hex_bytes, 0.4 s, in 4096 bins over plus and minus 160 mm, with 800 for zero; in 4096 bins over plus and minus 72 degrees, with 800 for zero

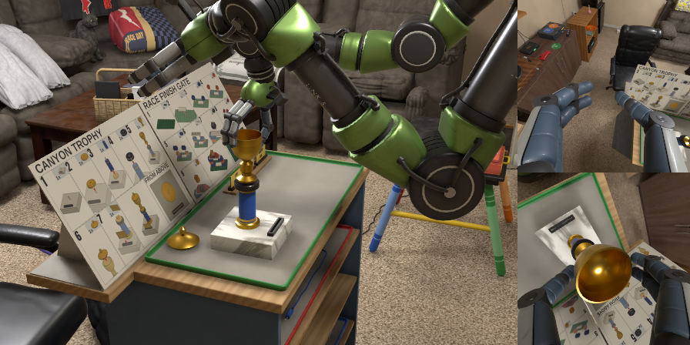R -36 563 1411, -30 90 -31, -63 -43 -64, 76, tips 0 -48 146, 12 46 147, -12 46 147. L -166 285 976, -80 57 17, 20 0 98, 32, tips 0 25 146, 12 -24 147, -12 -24 147. Base. Camera 1614, 0 41 91, 100 1 0

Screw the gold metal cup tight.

80B7F88047F5A4832C652800800800800800800800800800800800800800800800C00800800800800800800800800800800800800
